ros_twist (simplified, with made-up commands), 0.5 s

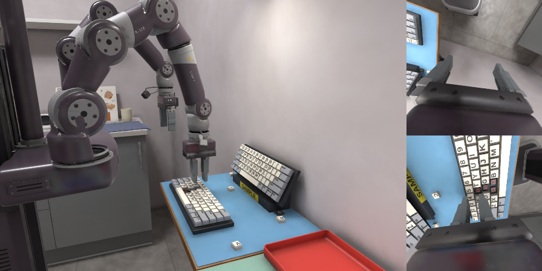R 384 -121 58, 0 0 -100, -100 10 0, 24. L 381 178 178, 0 0 -100, 0 100 0, 94. Base. Camera 67 -816 369, 42 88 -22, 90 -44 -2

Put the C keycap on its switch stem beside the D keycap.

right_twist: {linear: {x: 0.176, y: -0.039, z: -0.045}, angular: {x: -0.01, y: 0.00, z: 0.16}}
right_gripper: {position: 0.024}
left_twist: {linear: {x: 0.000, y: 0.000, z: 0.000}, angular: {x: 0.00, y: 0.00, z: 0.00}}
left_gripper: {position: 0.094}
cmd_vel: {linear: {x: 0.000, y: 0.000}, angular: {z: 0.000}}
